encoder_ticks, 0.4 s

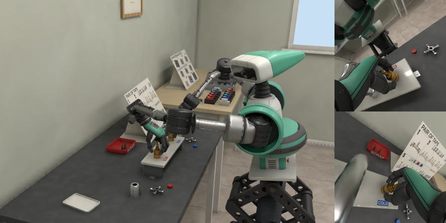R joints 125 38 -118 121 64 -76 104, 489 -102 105, 0 0 -100, 96 -29 0, 31, tips 15 24 124, 24 69 126, 6 72 125, -11 43 56, -22 42 51. L joints 107 20 -105 64 129 -108 -131, 493 108 106, 0 1 -100, 100 7 0, 31, tips 15 -25 124, 24 -70 125, 6 -72 125, -10 -43 56, -22 -41 51. Torso joints 215. Base. Camera -2 1510 812, 29 -90 -33, -95 -31 2
3474,2481,703,3429,2778,1181,3235,31,15,24,124,24,69,126,6,72,125,-11,43,56,-22,42,51,3262,2281,854,2781,3513,820,554,31,15,-25,124,24,-70,125,6,-72,125,-10,-43,56,-22,-41,51,215,0,0,2048

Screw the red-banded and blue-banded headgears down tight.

3489,2641,661,3438,2844,1525,2633,34,15,22,124,24,71,126,6,72,125,-10,41,63,-21,39,57,3272,2452,857,2937,3598,1090,966,34,14,-23,124,24,-71,125,6,-72,125,-10,-41,61,-21,-39,55,216,0,0,2048
